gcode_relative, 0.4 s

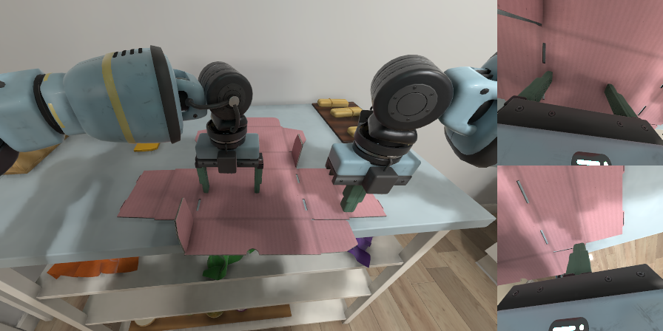R 475 -184 38, 2 0 -100, 0 -100 0, 0. L 544 37 15, 1 0 -100, 0 -100 0, 99. Base. Head 0 40. Camera 229 0 334, 77 0 -64, 0 -100 0

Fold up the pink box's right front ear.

T1 G91 G1 X-19.1 Y-16.0 Z-1.6
T2 G91 G1 X0.0 Y0.0 Z0.0 A0.0 B0.0 C0.0 S100.0
